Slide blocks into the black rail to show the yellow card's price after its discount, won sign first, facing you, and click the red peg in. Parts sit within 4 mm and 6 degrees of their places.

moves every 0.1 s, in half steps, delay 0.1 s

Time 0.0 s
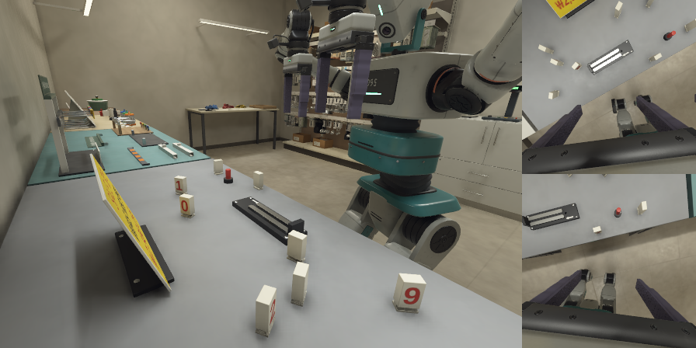C518 R530519464500600500477500597128e530462539 L541512390500600500477500597128e598456342

hold
B504500505
B514500518
B527501536
R496502495 B539502551
L498502494 B547502560
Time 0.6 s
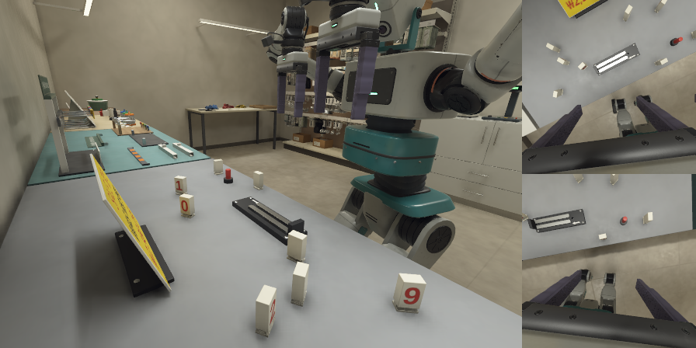C518 R522519455500600500470500595128e520462532 L540512382500600500469500595128e599456339

B549503564
B547503562
B542502554
L503500501 B532501542
B519501526
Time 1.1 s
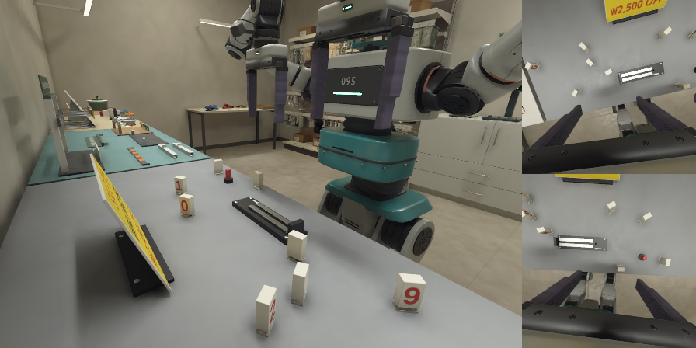C518 R503519424500600500449500586128e484462498 L536512356500600500449500586128e605457328

L502498504
R502498506
hold
hold
R498500496
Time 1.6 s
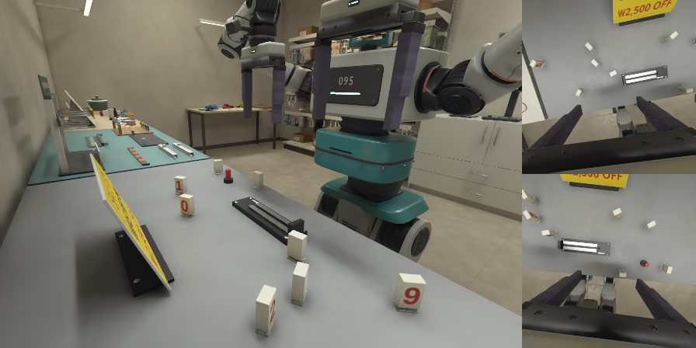C518 R502519420500600500447500585128e478462490 L537512354500600500447500585128e606456327

L500500500
hold
hold
hold
R477514492500522500492 L491524499500518500490
R451528485500546500481 L480548498500538500473
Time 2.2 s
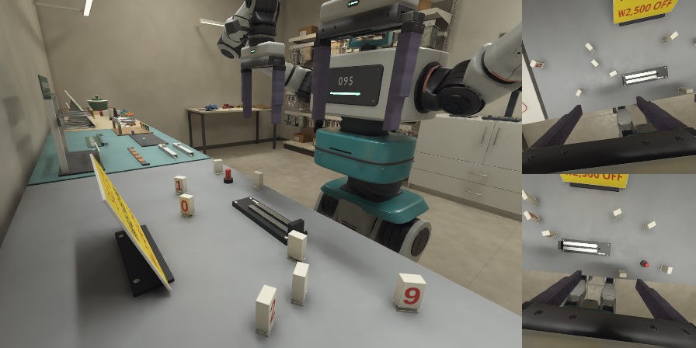C518 R501519420500600500449500586128e478462490 L536513353500600500448500585128e606456327

R433538480500564500500 L472568494500554500500
R426544476500574500483 L468580496500562500465
R421546476500576500500e496512491 L466586496500566500500e468532489
R421546476498576501489 L465586495501568502484
R421544476499576503500 L465584495501568502500
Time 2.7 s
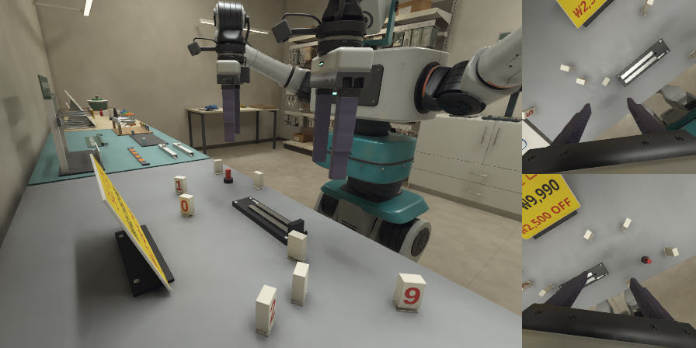C518 R482531414501600500511500599089e476466489 L528533352501600500501500600075e598465323

R421544476501576502489 L466582496498566501486
R421546476501576502500 L468578496498562501500
R421546476498576501488 L471570497501556502496e471528499
R420544474498576501500 L480550498501540502500
R422544473499576503490 L488528498499522503500
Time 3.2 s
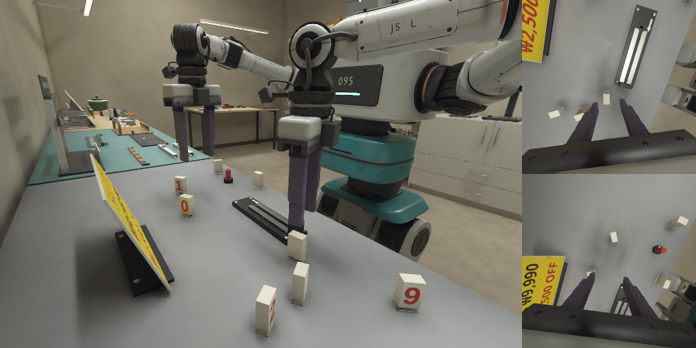C518 R460543407501600500575499566065e475472481 L520554351501600500555499583051e588475322

R423544475499576503500 L496514500500510500500
R428542477499572503496 L497506499500506500500
R445532481499554503500
R464520486499534503500
R482510492499518503500
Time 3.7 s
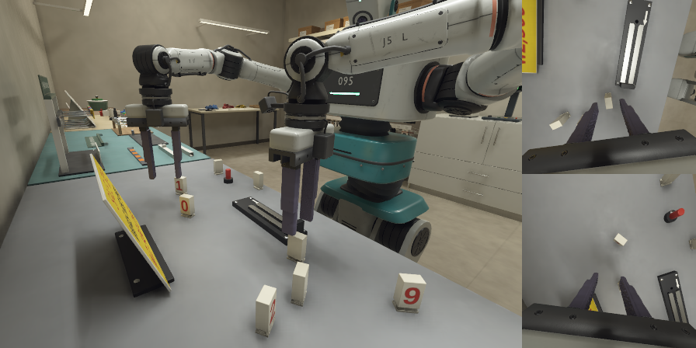C518 R441554401500600500600500507051e476482467 L519557351500600500562500578051e586477322

R492504497500508500500
R497500499500502500500
hold
R500500500
hold
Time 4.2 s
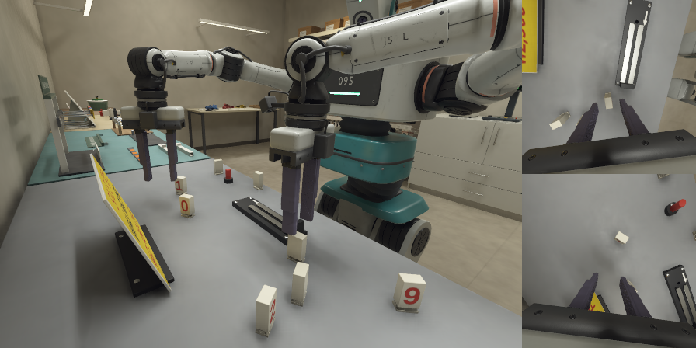C518 R440555401500600500600500503051e476482466 L519557351500600500562500578051e586477322

L500504500
L500522500
L502542499500502500490
L502554499
L500552500500500500486
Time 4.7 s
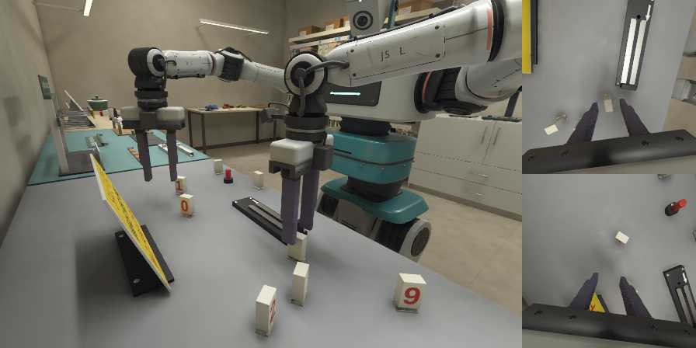C518 R440555401500600500600500504051e476482466 L519563351500600500563500578049e586479321

L500538500500500500500
L498524501
L500512500
L500506500500500500463
hold
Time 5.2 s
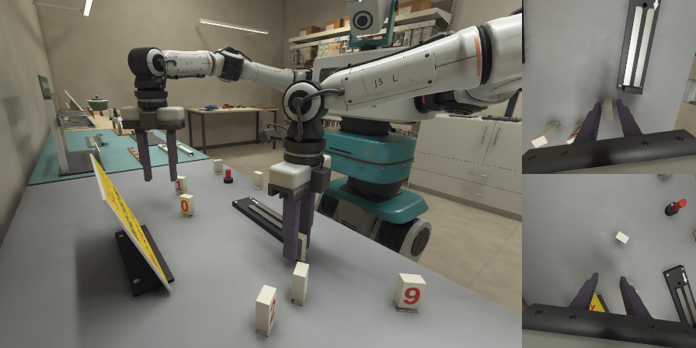C518 R440555401500600500600500504051e476482466 L519571351500600500563500578026e584484321

hold
hold
R502500504500496500500 L500496500
R509500527500478500500 L500470500500502500500e507480501
R515500552500456500500e482480568 L499438503500506500500e510468504
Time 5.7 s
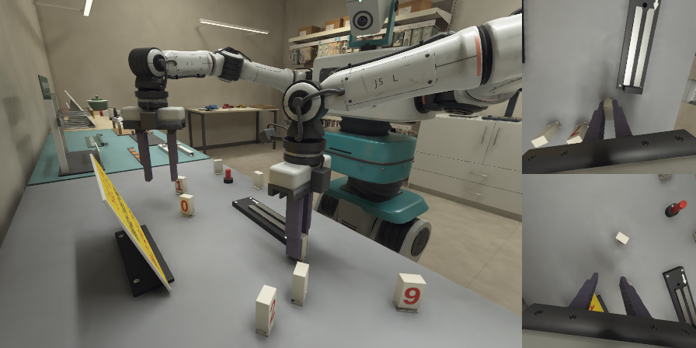C518 R440555402500600500600500507051e476482467 L519570351500600500563500578017e584484321

R522502575500440500500e481478592 L492418518500508500500e500462511
R527502586500428500500 L484416539500510500500
R529504592502424499500 L471444566500512500500
R529504592501424497500 L460474588500512500500
R527502593501424497500 L456494598500510500500e424488546
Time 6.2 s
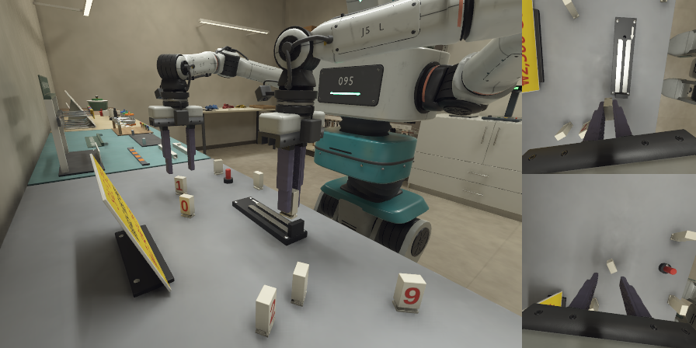C518 R447555424499600500576501564051e472478491 L514552362500600500570500572017e581475325

R528502595502424499500 L455500601500510500500e422490553
R529502592502424499500 L454500599500510500500e426494558
R529504592501424497500 L456500598501510502500e432498560
R529504592501424497500 L456502598503510501500e436500565
R529502592502424499500 L457506595503510501500
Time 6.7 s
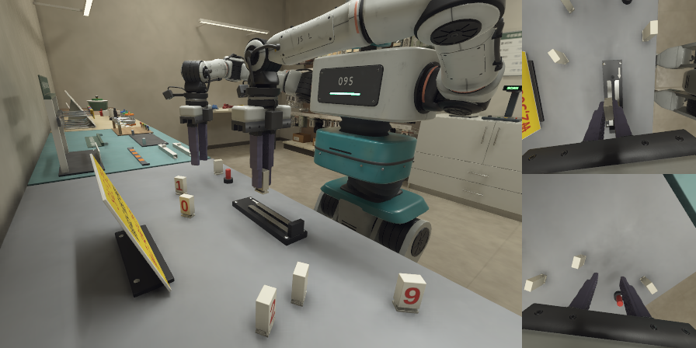C518 R454556449500600499514501599051e475481519 L501552389500600500577500564017e560472340

R529504592502424499500 L465534579501510502500
R528504590502424499500 L475560555501510502500
R527502588502424499500 L485558528501508502500
R525502583502430499500 L494542507
R519502563502446499500 L500524500500502500500
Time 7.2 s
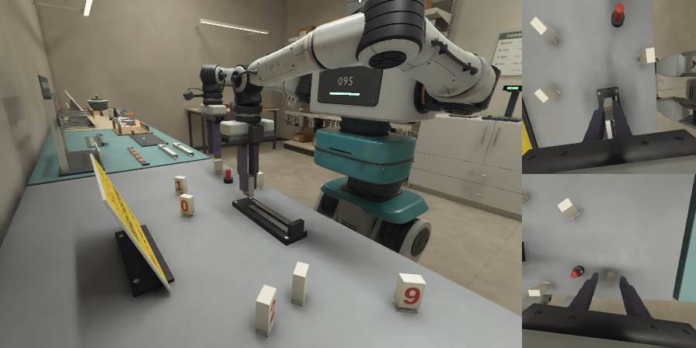C518 R462557474500600499445501584051e487489543 L494563405500600500582500558017e547479354

R512502540502466499500 L502512499
R506502521502482499500
R504500509502492499500
R502500504
hold
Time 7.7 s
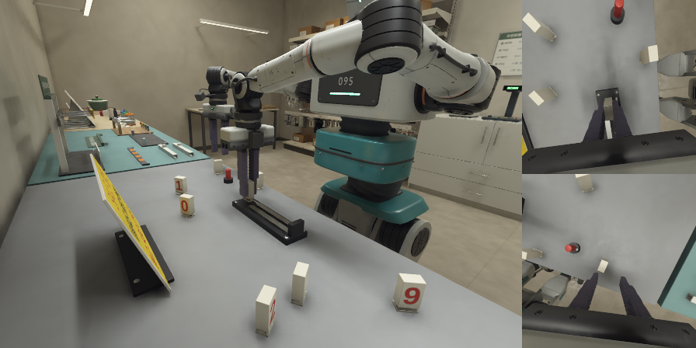C518 R465557482500600500427500568051e494493551 L494566405500600500582500557017e546481354

R500500500500500500500
hold
L500502500
L501512497
L502520495e501502497
L508514488501500502500
L514504481
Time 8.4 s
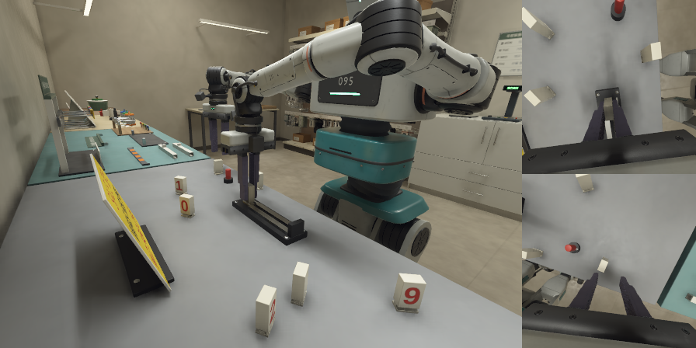C518 R465557482500600500427500568051e494493551 L495568404500600500582500557017e546481353

L521504472
L524504464
L536504451
L544504439
L546504434e549490450
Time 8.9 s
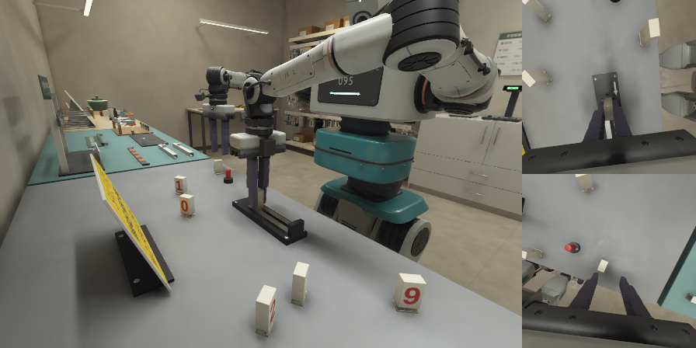C518 R465557482500600500427500568051e494493551 L501568394499600501582501557017e552480345

L546504434
L546504434
L546504434
L539504443
L531504455
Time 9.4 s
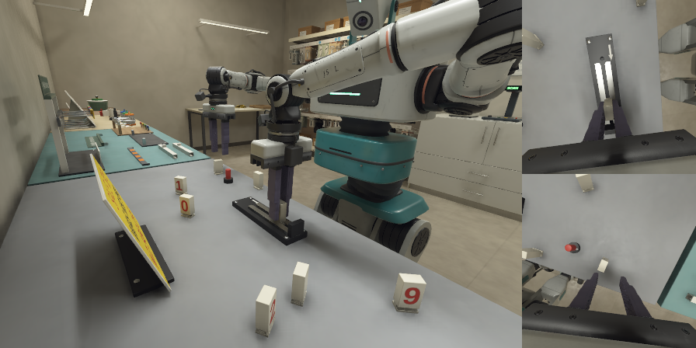C518 R465557482500600500427500568051e495493551 L513568377499600501582500557017e568479331

L523504467e526496485
L517504478
L510504487
hold
hold
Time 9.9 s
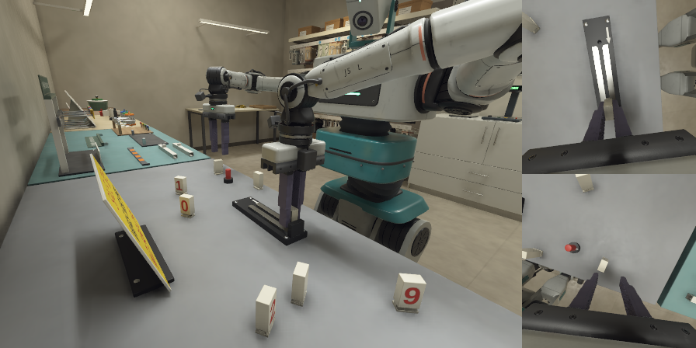C518 R465557482500600500427500568051e494493551 L518568371499600501582500557017e575478326

L503504497499500498521
hold
hold
hold
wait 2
L500484500
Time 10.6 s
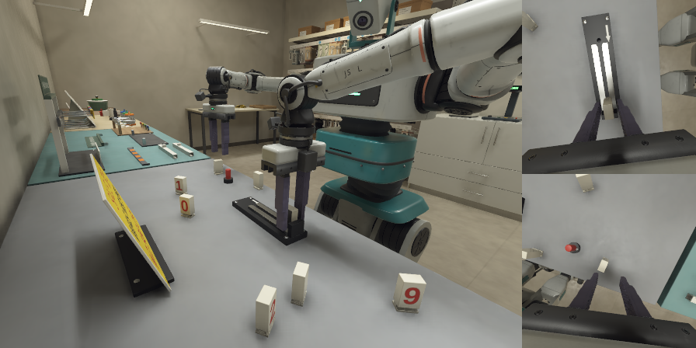C518 R465557482500600500427500568051e494493551 L518568371500600500582500557038e575479326

L500454500
L499436498500488500500
L499440498500464500500
L497452493500444500500e511468506
L497468486500432500500e509470507
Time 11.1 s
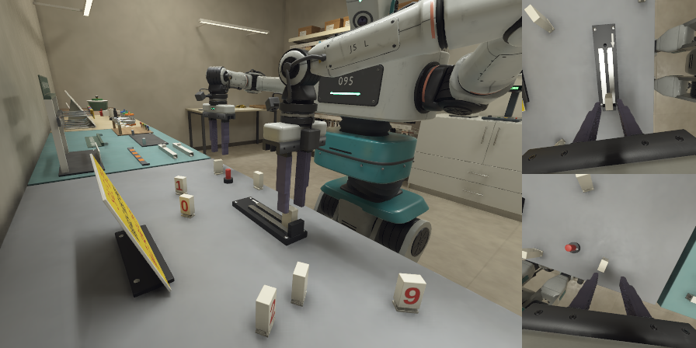C518 R465557482500600500427500568051e494493551 L518557371499600500574500567038e577474327

L495482478499428498503
L494490470500426500500
L494498464500426500504
L492506460502426499500e510494498
L490508459500426500500
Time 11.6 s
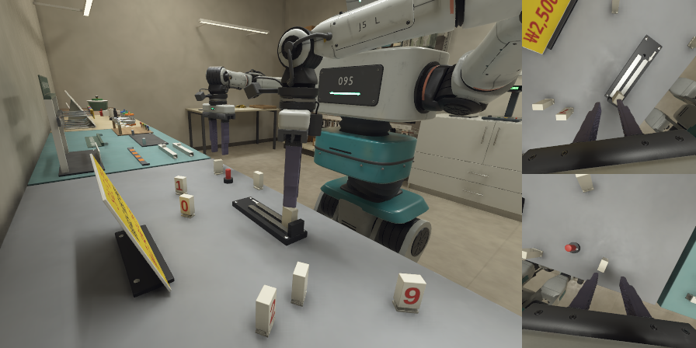C518 R465557482500600500427500568051e494493551 L517552364500600500515500599042e580469327

L489508457500426500500
L491508456500426500503
L491508456500426500500
L490508459500426500500e503496501
L490508459500426500500e501494502
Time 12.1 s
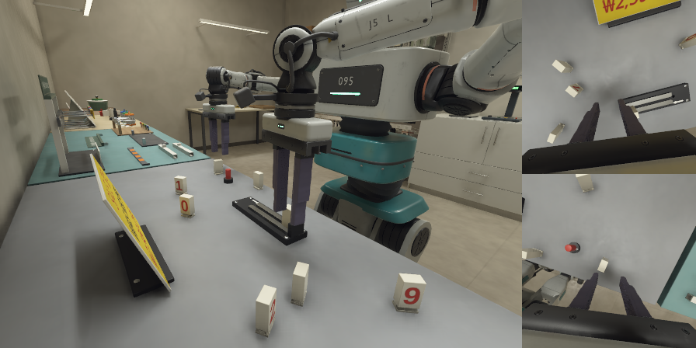C518 R465557482500600500427500568051e494493551 L514554352500600500447500585045e582470326

L491508456498426501503e501494502
L491508456500426500500
L490508459500428500500
L492508458500430500500
L493506466500440500500e500514494
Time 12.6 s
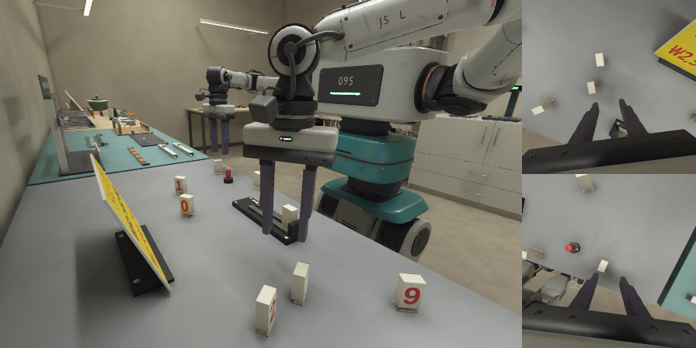C518 R465557482500600500427500568051e494493551 L511557339500600500403500523048e582470326

L495504476500458500500e501516493
L497502486498478501503
L500502494498490501500
hold
L499500498500498500500
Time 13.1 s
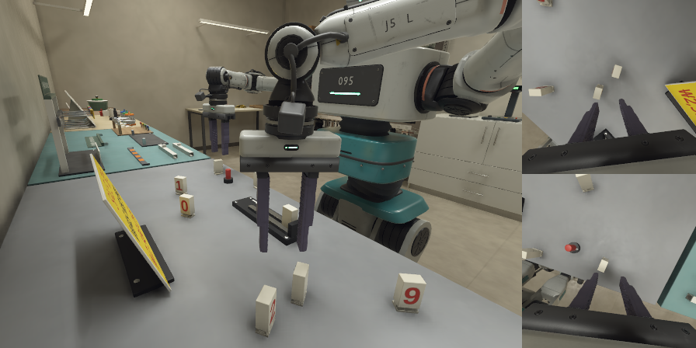C518 R465557482500600500427500568051e494493551 L510557334500600500400500495048e582472325

hold
hold
L501500502
hold
L500500500
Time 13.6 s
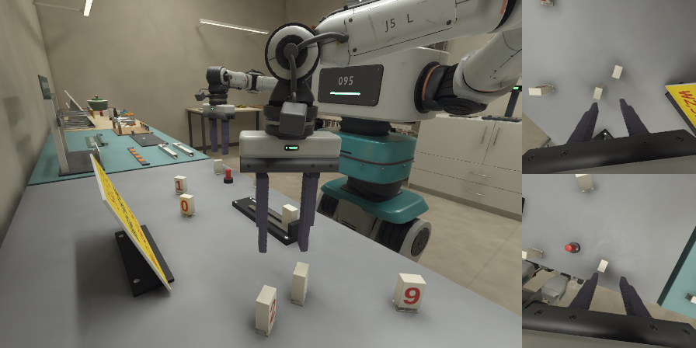C518 R465557482500600500427500568051e494493551 L510557334500600500400500494051e582472325

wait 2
L511502489500520500500
L521504478500542500500
L529508471500556500500
L531518470500558500492
L518542482500538500500e513518490
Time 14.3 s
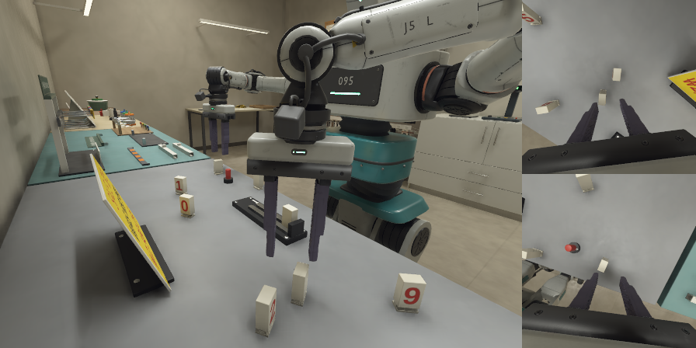C518 R465557482500600500427500568051e494493551 L514558330500600500402500521051e587474322

L506560493500514500486
L500554500
L500536500500500500485
R500500500 L500518500
L500508500500498500464
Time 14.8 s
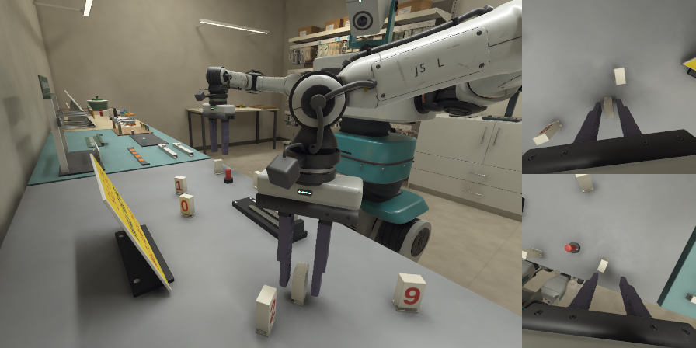C518 R465557482500600500427500568051e494493551 L517570328500600500407500537036e588479321

hold
L500502500
hold
L500496500500502500500
L500472500500512500500
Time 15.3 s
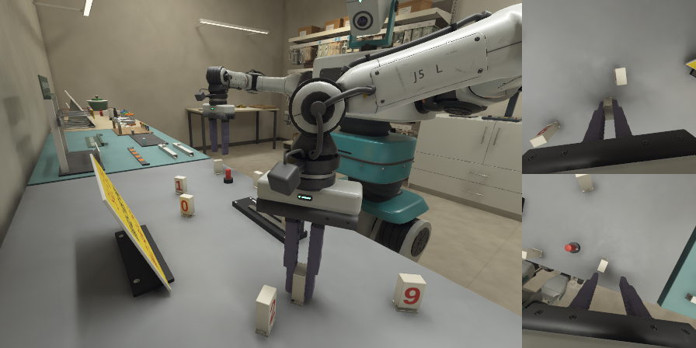C518 R465557482500600500427500568051e494493551 L517571328500600500407500537017e588480321

L498442501500524500500
L499418507500540500500e509464507
L497408514500554500500
L489424541499562498500
L481450570499564498500
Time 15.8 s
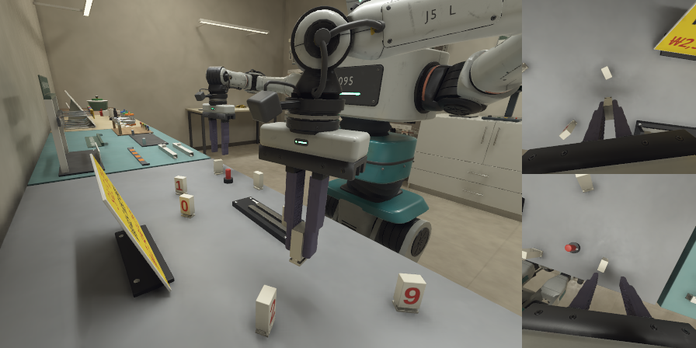C518 R465557482500600500427500568051e494493551 L516553330499600500426499567017e590473322

L474476590500562500500
L472492596500558500500e453488523
L471500598500554500500e447490528
L472500600500554500500e446494531
L473502599502554499500e444498533
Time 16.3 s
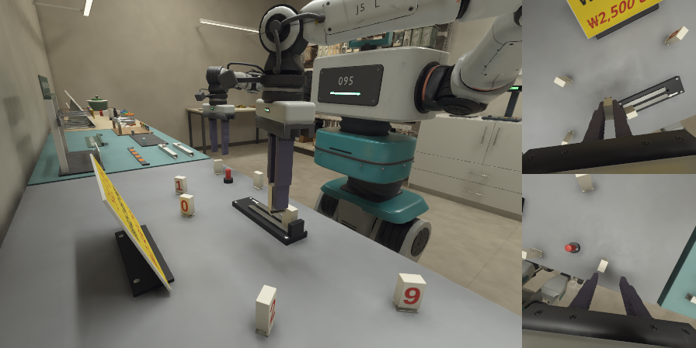C518 R465557482500600500427500568051e494493551 L508548356500600499474501596017e579469328

L471500598503554501500e443500536
L471500598501552502500e443500540
L471500598500552500500e442502548
L471500598500554500500e441506552
L471502598503556501500e445506555
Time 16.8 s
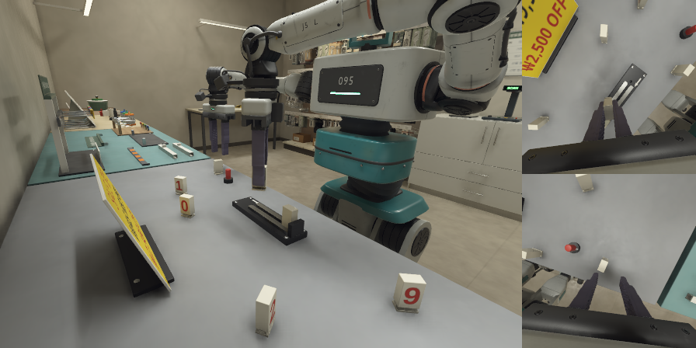C518 R465557482500600500427500568051e494493551 L500548386501600499530500595017e559470342

L474514595503558501500e446514554
L476530585501562502500
L482556557501560502500
L491574530501554502500
L497564510501538502500
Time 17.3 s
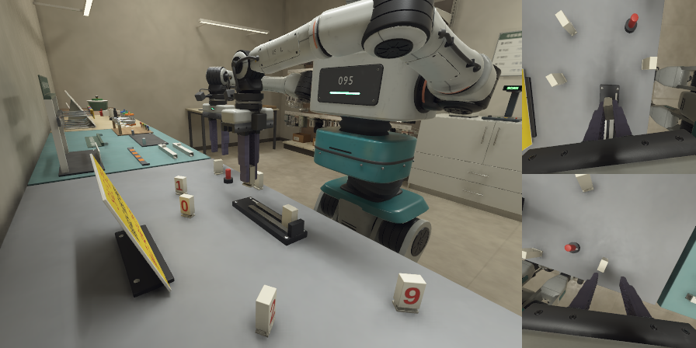C518 R465557482500600500427500568051e494493551 L494557404500600500573500568017e548475353

L501540502500520500500
L500520500500508500500
L499510498
hold
hold
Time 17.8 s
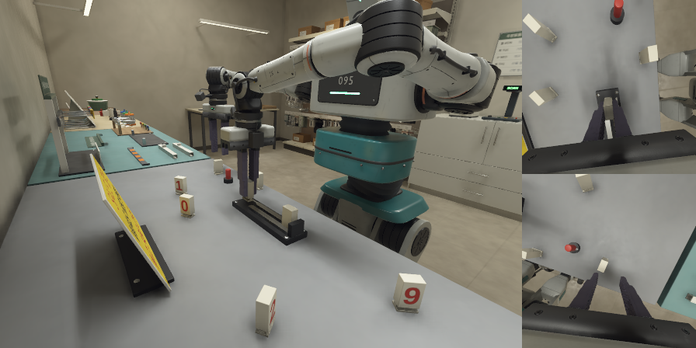C518 R465557482500600500427500568051e494493551 L494566405500600500582500557017e546482353

hold
L501510497e499498503
L504520494
L508514488
L515504479
L520502470
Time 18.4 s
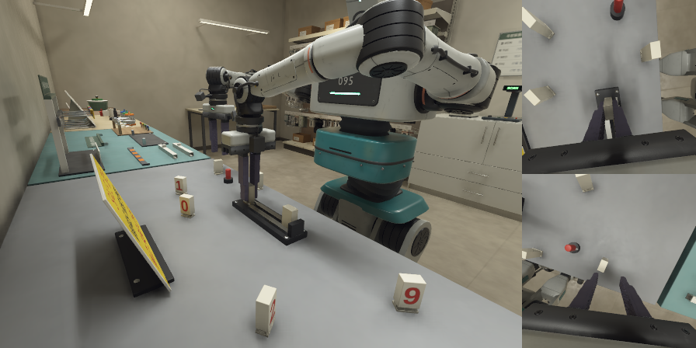C518 R465557482500600500427500568051e494493551 L495568403500600500582500557017e547482352

L526502463
L536502451
L542502440e544492450
L545504434e551490449
L545504436e553494450
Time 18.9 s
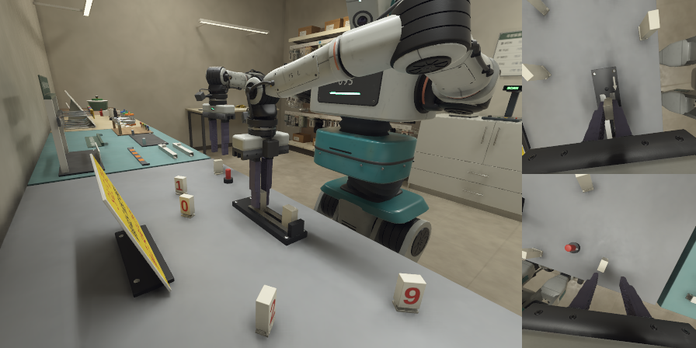C518 R465557482500600500427500568051e494493551 L503568392499600500582500557017e556481341

L539504443e546498460
L533504454
L523504467
L517504478
L508504488
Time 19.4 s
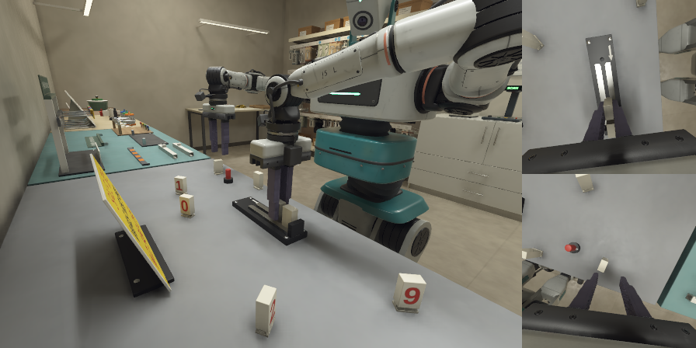C518 R465557482500600500427500568051e494493551 L513568378499600500582500557017e568480330

hold
hold
R498502475500522500500
R496510454500542500495e469474465
R497536460500536500500e472484468
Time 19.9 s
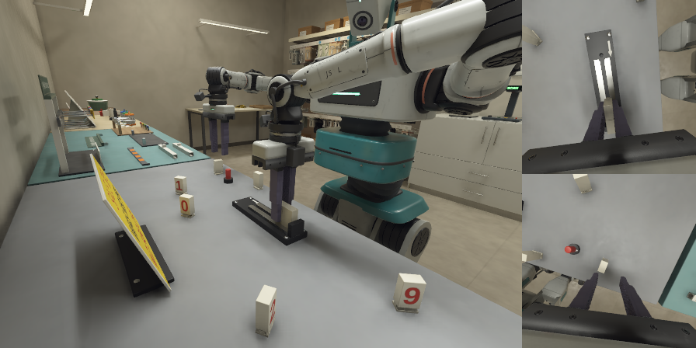C518 R464558480500600500432500573051e493492550 L513568377500600500582500557017e569480330

R497560477500522500487
R499560492500510500500
R499544498498502501491
R500526500498500501500
R500512500500500500464 L501504497500500500521
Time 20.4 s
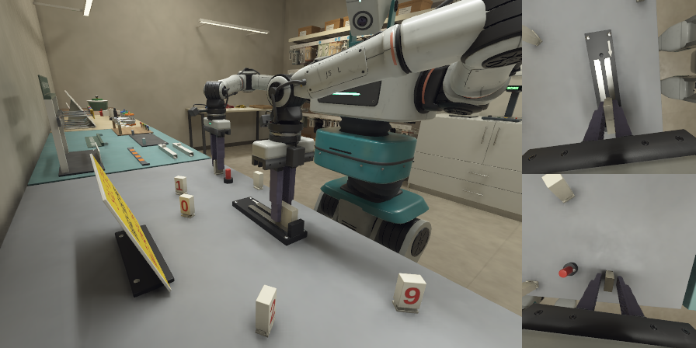C518 R464571475500600500447500585036e488492545 L513568377500600500582500557017e569480330

hold
hold
hold
L500502500
hold
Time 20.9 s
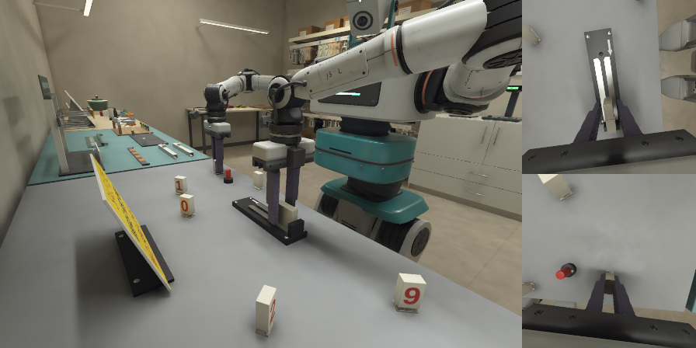C518 R464572474500600500447500585017e488492545 L514569377500600500582500557038e569480330

R500496500500502500500 L500492500
R500472500500510500500 L500466500
R501442497500518500500 L501438497500498500500
R507422486500532500500 L513424484500492500500e528460495
R513418469500546500500 L526428463500486500503
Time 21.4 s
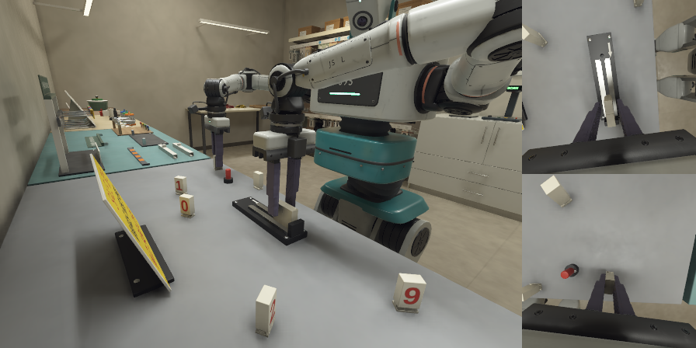C518 R464565474500600500453500588017e489491545 L514561377500600500582500558038e570477330

R523442441500550500500 L542460440500482500500
R534472419502550499500e459458432 L556494421499482498505
R540490408502546499500e457460420 L563510412499482498500
R541496405498544501500e462468418 L564510409500484500500
R541500405497544499500e468470416 L563510412500484500500
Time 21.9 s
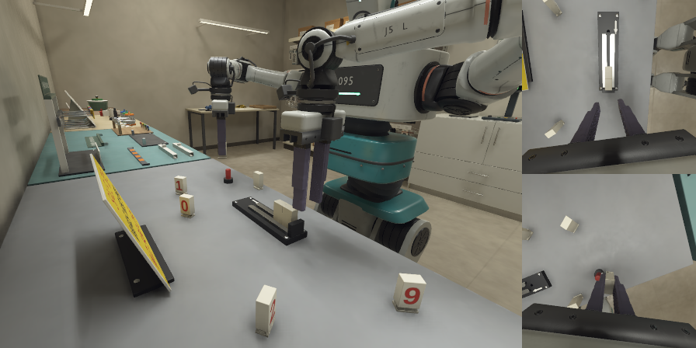C518 R473552455499600501500499600017e478480526 L528553357500600500571500571043e596476319

R540502406497544499500e473472407 L563512412499482498504
R540502406497542499500e479476407 L563512412499482498500
R541500404498542501500e486478402 L563510412499482498500
R541498405498544501500e493480399 L562510414499484498500
R540500406498544501500e501482400 L559510418499484498503
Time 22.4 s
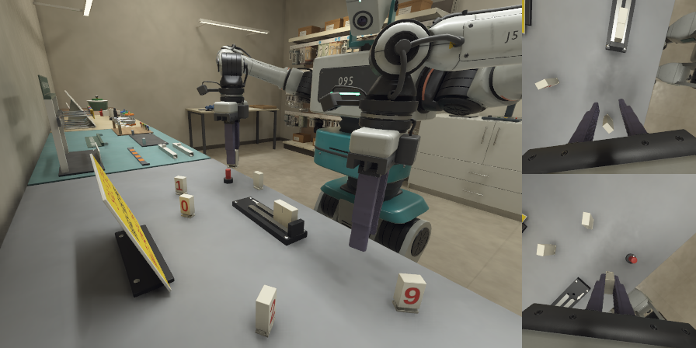C518 R483552431500600501536499593017e474474504 L544555335500600501559500581047e617482316

R540504406497544499500 L544506439498488501500
R537512411497544499500 L527504461498492501500
R529538432498546501500 L513502479
R517562456498546501500 L507502491499498498500
R507558480498532501500
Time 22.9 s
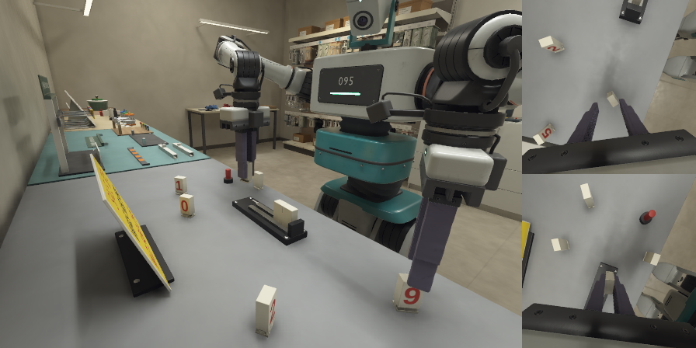C518 R493556407500600501572500570017e475472478 L555557320499600500551500586050e630487318

R502538495498516501500
R500520500
R499508503
R498502501
hold
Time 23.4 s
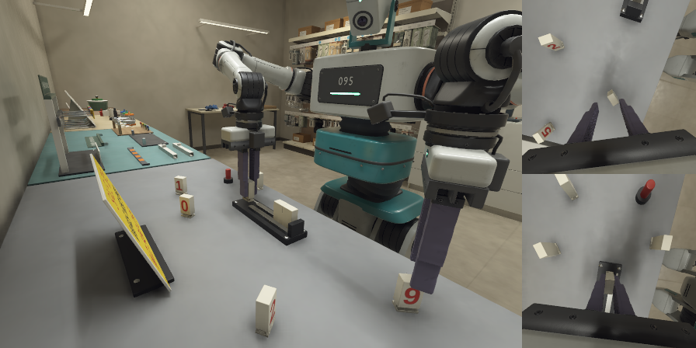C518 R494566405499600500582500558017e475476474 L555557320500600500551500586050e630487318

R500500500
hold
R500502500
R501510497
R504518494
R508514488500502500500e504504483
R515506479e509498475
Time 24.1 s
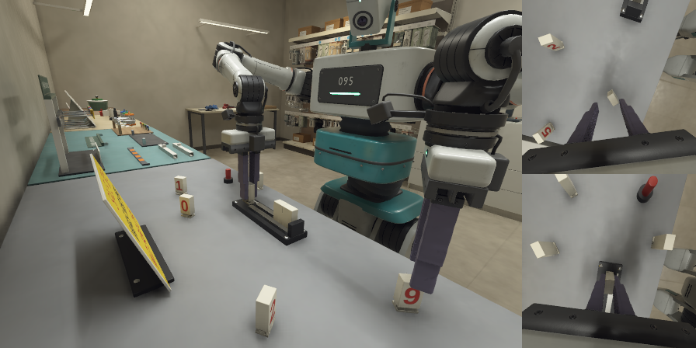C518 R495568404499600500582500558017e475477473 L555557320500600500551500586050e630487318

R522504469e512500465
R527504461e515504457
R537504448e521506446
R544504439e528508437
R541504442
